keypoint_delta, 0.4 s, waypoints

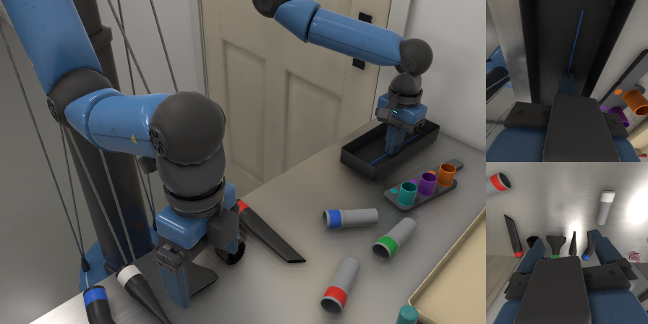R -62 496 400, 0 100 0, -57 0 -82, 94. L 328 656 870, 0 100 1, 62 1 -78, 0. Base. Camera 672, -1 62 78, 100 2 0

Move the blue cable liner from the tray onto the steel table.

R500500500 L500441500503499497498499504
